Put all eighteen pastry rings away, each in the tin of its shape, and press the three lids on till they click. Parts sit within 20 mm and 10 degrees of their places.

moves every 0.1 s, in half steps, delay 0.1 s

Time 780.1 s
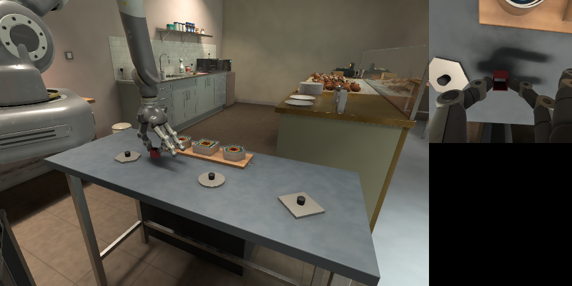C522 R441583456501600500591500459026t500475676i530613667m500524678r470615665e433424416

R574448532499502502500i500504497r500499500e546486463
R593468540
R598482543r500499501
R598492543500502500500m500494498r500497502
R598498543
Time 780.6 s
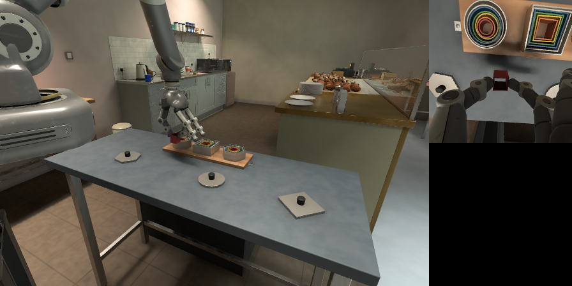C522 R465574467500600500591500458026t500475676i530615665m500524678r470613667e446425412

R598502541500502500500r500499501
R595504540r500499500
R580508534502502499500
R561512526502502499500r500500499
R539514516501502498500r500501500
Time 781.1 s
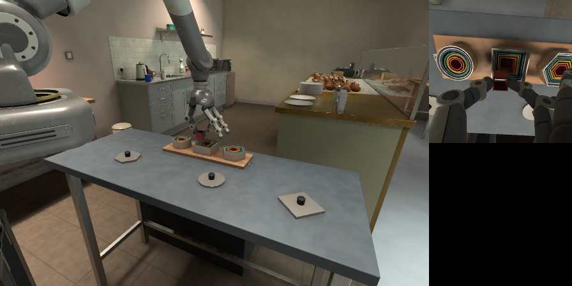C522 R488576477499600500590501457025t500475676i530615665m500524678r470609668e457436416

R520514510
R507508504
hold
Rr500501499
R500500500
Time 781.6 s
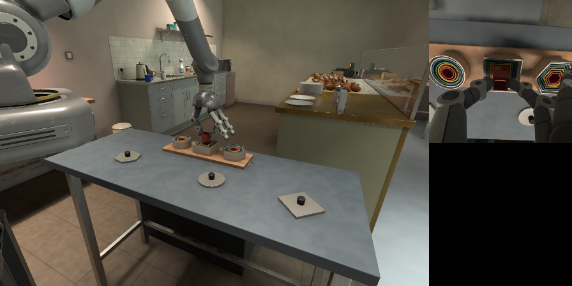C522 R491578478500600500590500456025t500475676i530615665m500524678r470611668e458439417

R500502500e507502496
R498510501r500499500
R498520501499500498500
R498528501
R499530502499502498500
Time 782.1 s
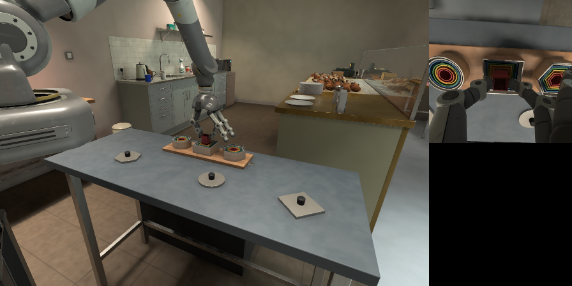C522 R491582478501600499590499456025t500475676i530615665m500523678r470610668e459441418

R500524500
R500514500
R500506500
hold
hold
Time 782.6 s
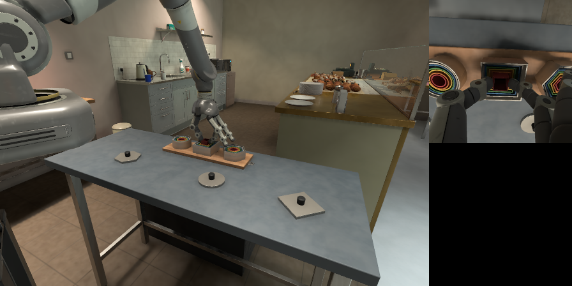C522 R491586478502600499590498456025t500475676i530615665m500523678r470610668e459444420

Rt500502500i500501499m500496499
Rt500501500m500499500
Rt500499500i500501500m500501500
Rt500498500m500502500
Rt500497500i500502499m500503500
Ri500501500
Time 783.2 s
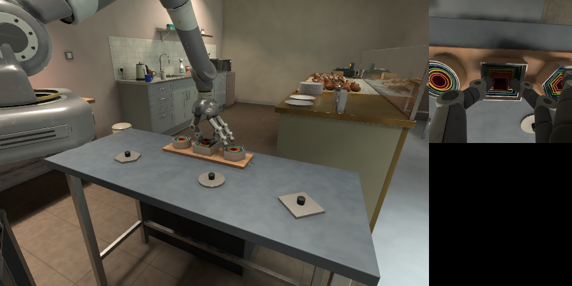C522 R491586478502600499590498456029t500473676i530615665m500526678r470610668e459444420

Rm500501500
hold
hold
Ri500501499
hold
hold
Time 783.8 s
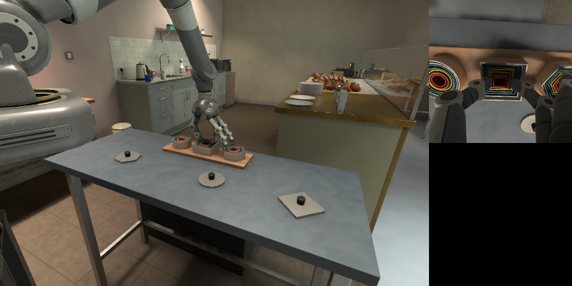C522 R491586478502600499590498456032t500472676i530613667m500527678r470610668e459444420

R501488498t500497500i500506496m500503500r500505497
R502476492500498500500i500509493r500509493
R503472468500494500500t500497500i500510492r500511492
R508474438500488500500i500507494r500509493
R513484414501482502500i500504496r500506495
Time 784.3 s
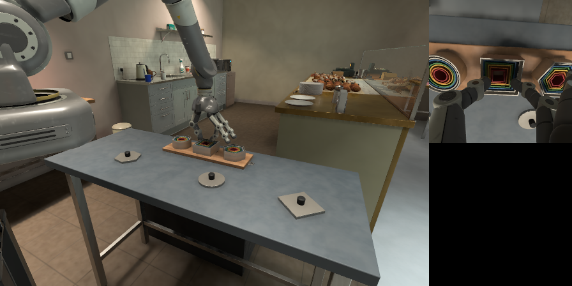C522 R491581473502600499591498459037t500469676i530621660m500530678r470619661e459437415

R515494400501476502500i500503497r500504497
R514500396499474502500i500504497
R513500398499474502500
R513502398499472502500i500503497
R515506398499472502500
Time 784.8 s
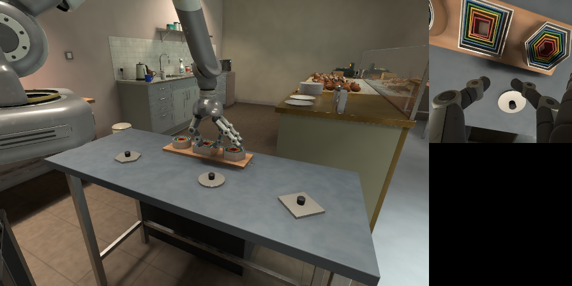C522 R495580446501600500598499481038t500468676i530624658m500530678r470625657e465428398

R514512402499474502500e529488444
R512518408499478502500e530496448
R509528426500482500500e529506467
R507534448498486499500e526514483
R504530472498492501500e520518497
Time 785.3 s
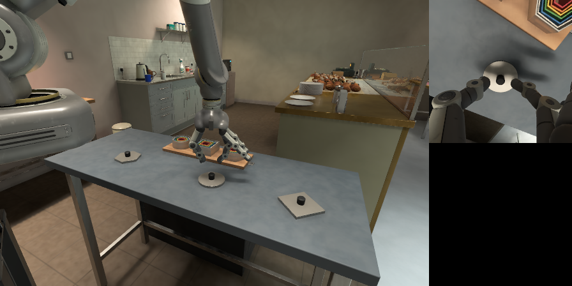C522 R498585422500600501600500503038t500468676i530624657m500530678r470625657e473428387

R501522490500496500500
R501512498500498500500
hold
R500498500
R500498500
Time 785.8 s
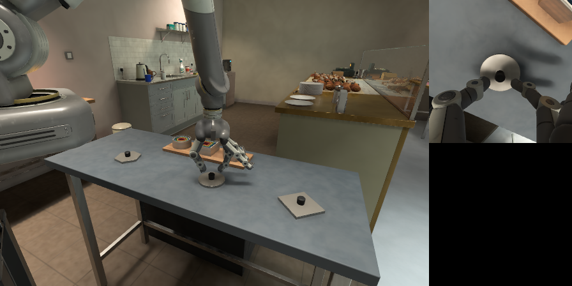C522 R499589420499600500600501507038t500468676i530624657m500530678r470625657e474430388

hold
hold
R501510502t500501499m500498499
R501518502t500504499i500497503m500493498r500498502
R499524502501500498500t500504500i500501500m500496500r500500499
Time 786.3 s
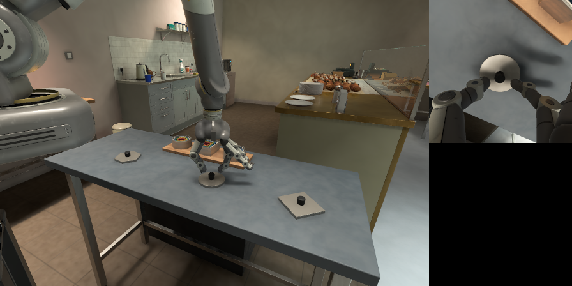C522 R499591420499600500600501506035t500469675i530624657m500528678r470624657e475431389

R500526500t500501500i500499500m500498500r500499500
R500520500t500504499i500498502m500495499r500498501
R500512500t500501500i500501499m500499500r500503497
Rt500503500i500502498m500495499r500504497
Rt500500501i500503497m500500501r500507494
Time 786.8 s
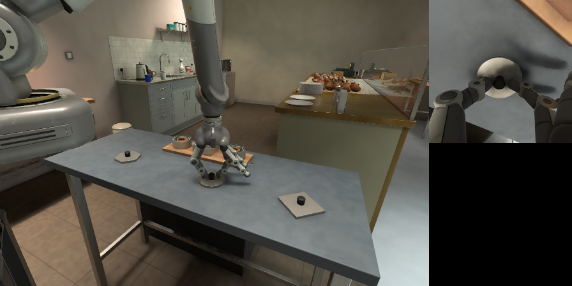C522 R499596420500600500600500506027t500473675i530622660m500523677r470619662e477435392

Rt500503499i500501499m500495499r500503497
Rt500500501i500505496m500503501r500503497
Rt500503500i500504496m500498500
Rt500504501m500497501
Rt500505500
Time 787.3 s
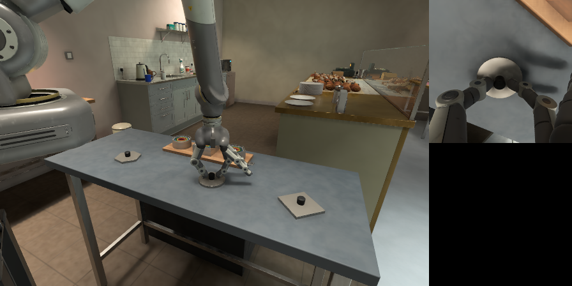C522 R499596420500600500600500506022t500475676i530624658m500521678r470624657e476434392

Rt500505500m500496500
Rt500502499m500497499r500499501
Rt500504498i500495504m500492497r500494505
Rt500505498i500493506m500491496r500493506
R500488500t500506498i500492506m500490497r500492506
R499472502i500492506r500492506
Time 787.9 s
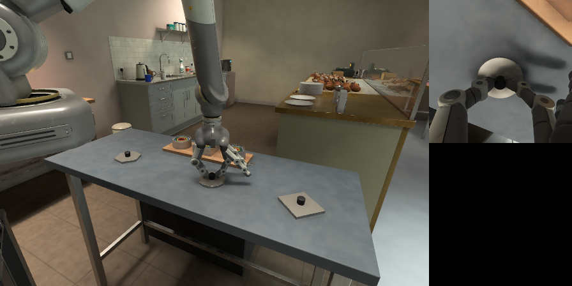C522 R499595420500600500600500506019t500477676i530618662m500519678r470618662e476434391

R493448510500496500500t500506498i500492506r500492506
R487430523500492500500i500492505r500492505
R476432547498488499500i500492505r500492505
R463444570498484501500i500492505r500492505
R456462587499480502500i500492505r500492505
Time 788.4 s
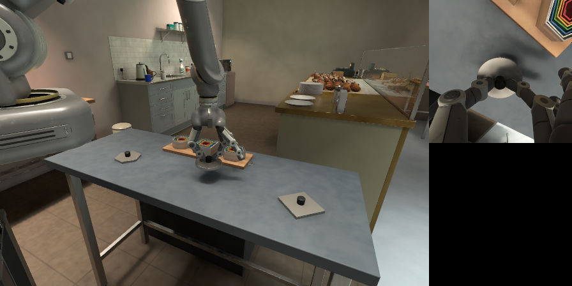C522 R493579430501600500599499515019t500477676i530607670m500519678r470606670e466424390

R454476593500480500500i500492504r500492505e478500533
R452488594500480500500i500492504r500493504
R452496594500480500500i500493504
R451500596500480500500
R451498596502480501500
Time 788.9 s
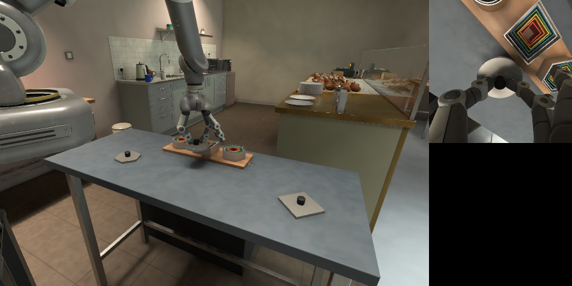C522 R480576456501600499594500534018t500477676i530596676m500519678r470598676e461426402

R452498594502480501500
R452500592502480501500
R452502592500482500500
R455504589500484500500e486536548
R462510574502486499500e490536541
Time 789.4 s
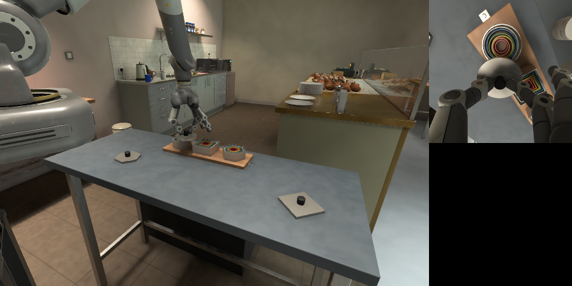C522 R467576482500600499586500550018t500477676i530595677m500519678r470597676e456435415

R471516558502490499500
R482516534502494501500
R489514516502496501500
R496508505
R500502500
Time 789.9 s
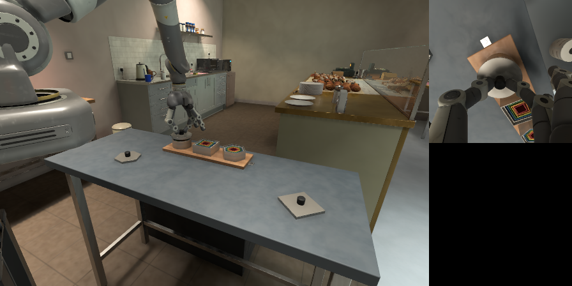C522 R462580491500600500583499555018t500477676i530595677m500519678r470597676e455441421

hold
hold
R498508499
R498516499
R498518499
R500512500
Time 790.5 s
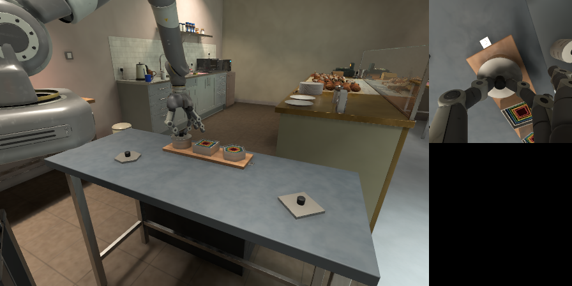C522 R462583491500600501583499555018t500477676i530595677m500519678r470597676e455442422

hold
hold
hold
R501508498
R501516498
R500522500
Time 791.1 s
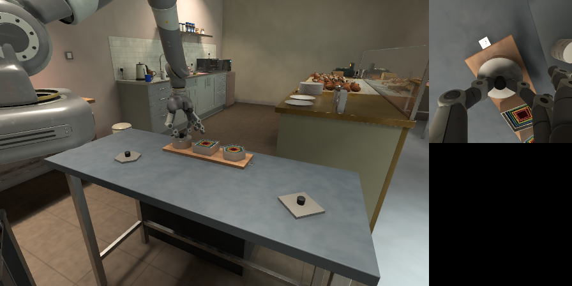C522 R462584491500600501583499555018t500478675i530595677m500519678r470597676e455443423

R500528500
R501532498
R501532498
R501532498
R501532498501500498500
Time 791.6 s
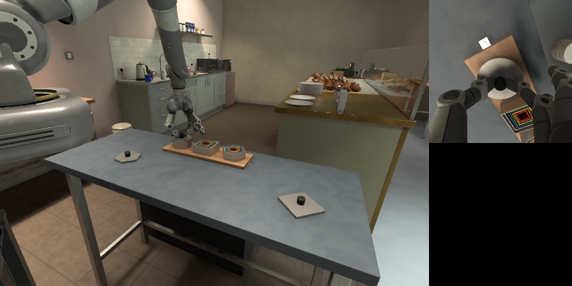C522 R462585491500600501583500555018t500478674i530595677m500519677r470597676e455444423

hold
hold
R502520499t500504500m500493499r500499500
R502508499t500501500m500498500
R501502498t500499500m500501500r500501500
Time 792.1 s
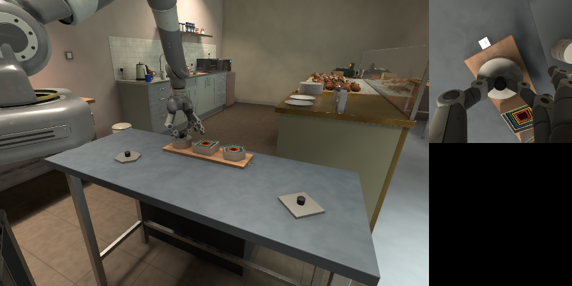C522 R462585491500600501583499555018t500478675i530595677m500519677r470596676e455444423

R501498498t500498500m500502500r500501500
hold
hold
R500498500
hold
hold
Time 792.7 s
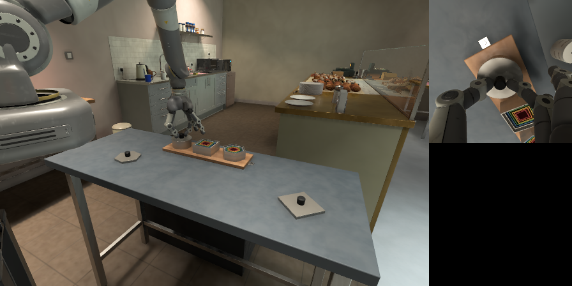C522 R462584491501600501583499555023t500476675i530595677m500521677r470598676e454443423

hold
R501490498t500494500i500509496m500507500r500508496
R497478497t500493500i500517491r500515491
R482464491t500494501i500517490m500507501r500515491
R459456482i500513491r500512491
R436464471i500511492r500511491
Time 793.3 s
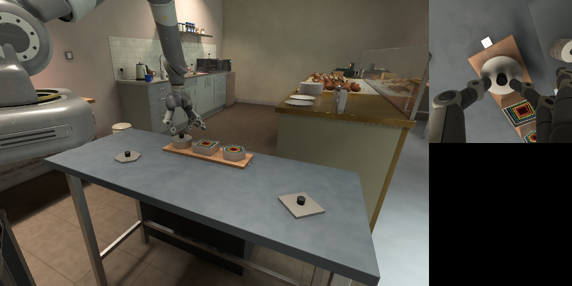C522 R459578489501600501583498555035t500470675i530611668m500528678r470612668e451436420

R419480462i500512491m500501500r500510492
R410494457498500501500r500509493e463468491
R410498457i500505496e464474494
R412502458i500503497r500502498
R412504458
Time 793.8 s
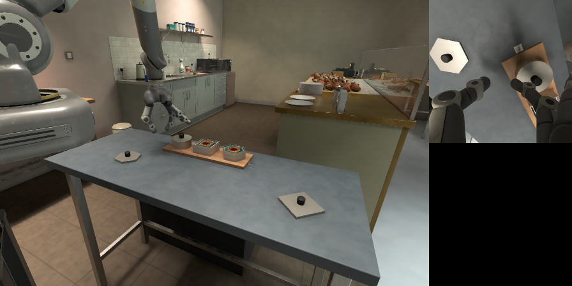C522 R436574479501600501583499555037t500469676i530623659m500529678r470624658e440427417

R410510457
R412516458498500501500
R421528462
R432540468
R451548475
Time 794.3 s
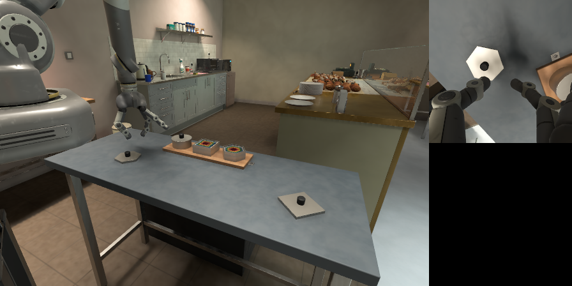C522 R413580468501600500583500555037t500469676i530625657m500529678r470624657e426426421

R473548486
R487536494
R496522499
R500510500
hold
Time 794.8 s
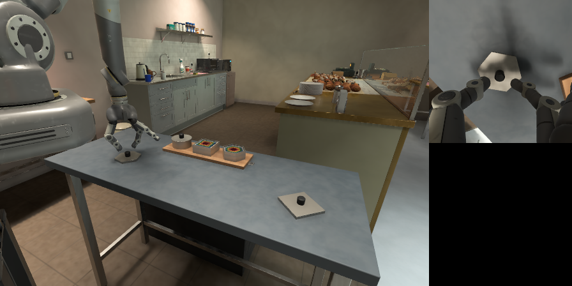C522 R407589465500600500583500555037t500469676i530625657m500529678r470624657e422431426

hold
hold
R499508498t500504500m500496500
R499518498499500502500t500502500i500499501m500496499r500499501
R500524500t500505499i500493506m500492498r500494505
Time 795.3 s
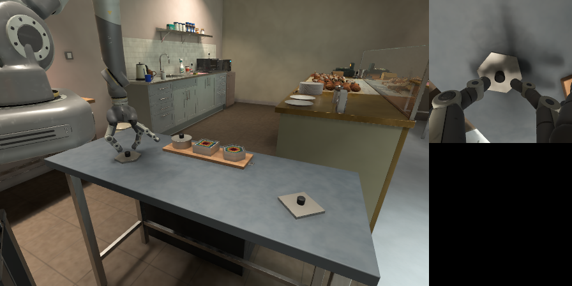C522 R407591465500600500583500555033t500471676i530625657m500527678r470624657e422432427

R501524502t500501500i500501500m500499500r500501500
R500518500t500503499i500499501m500496499r500499501
R499512498t500501500i500504497m500501501r500503497
Rt500502500i500501500m500497500r500501500
Rt500504499i500495504m500494498r500494505
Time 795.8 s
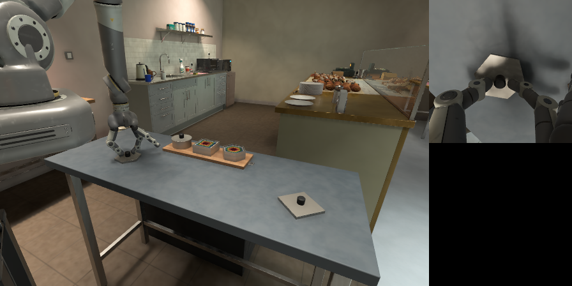C522 R407596465499600499583501555027t500473675i530624657m500524677r470623658e422435430

R500500500t500500501i500500499m500499500r500501499
Ri500503498m500503501
Ri500508493
Rt500503500i500505495m500498501
Rt500505500
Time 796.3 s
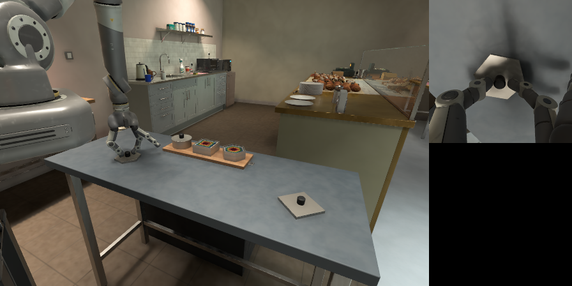C522 R407596465499600500583501555027t500474676i530625657m500523678r470624657e422435430

Rt500505500m500495500
Rt500505500m500495500
Rt500501499m500497499
Rt500504498i500496503m500493497r500496504
R500498500t500505498i500493506m500491496r500493506
R500486500i500492506r500493506
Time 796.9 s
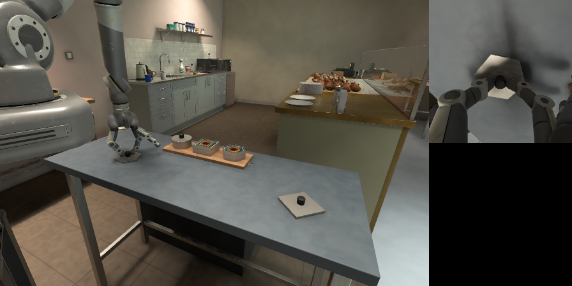C522 R407596465499600500583501555019t500477676i530621659m500519678r470622660e422435430

R502470501t500506498i500492506r500492506
R511444499i500492506r500492506e523462463
R524422497500498500500i500492505r500492506e537448446
R549416498i500492505r500492505
R571426498500496500500i500492505r500492505
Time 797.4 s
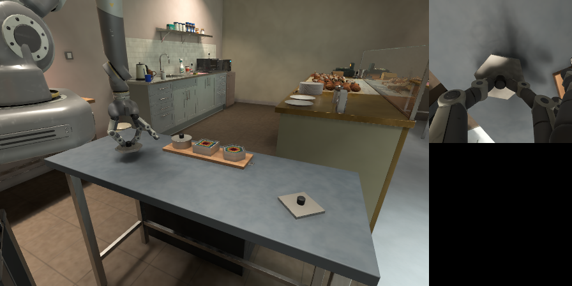C522 R413580465500600500583500556018t500477676i530609668m500519678r470610668e428424418

R590442499i500493504r500492505
R601458498499496502500i500493504r500492505
R607474498i500493504r500493504
R609484497498496499500
R609490497498496499500i500495503
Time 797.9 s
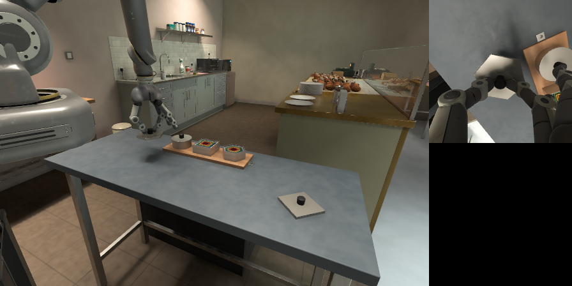C522 R441569464499600500580501559018t500477676i530599674m500519678r470599675e444420406

R609496499500496500500i500495502
R609498497500496500500
R612498495501496498500
R609500497501496498500e554522480
R609500497501496498500
